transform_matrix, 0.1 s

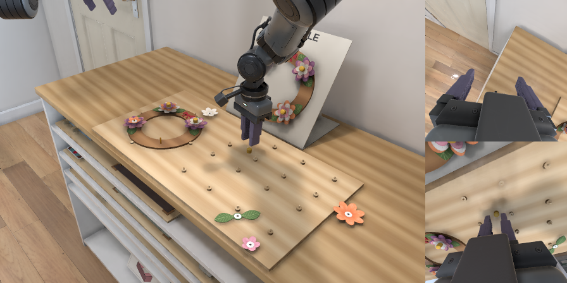R 227 -366 55, 0 0 -100, -46 -89 0, 23. L 508 380 222, 45 0 -89, 0 -100 0, 94. Base. Camera -539 -684 612, 72 40 -57, 49 -87 0
right matrix: 0.887 -0.461 -0.001 0.227 -0.461 -0.887 0.001 -0.366 -0.001 0.000 -1.000 0.055; gripper: 0.023
left matrix: 0.892 0.001 0.452 0.508 0.001 -1.000 0.000 0.380 0.452 0.001 -0.892 0.222; gripper: 0.094
base: 0.000 0.000 0.000

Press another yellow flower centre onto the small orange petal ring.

right matrix: 0.886 -0.463 0.000 0.227 -0.463 -0.886 0.000 -0.366 0.000 0.000 -1.000 0.056
left matrix: 0.892 0.001 0.452 0.507 0.001 -1.000 0.000 0.380 0.452 0.000 -0.892 0.222
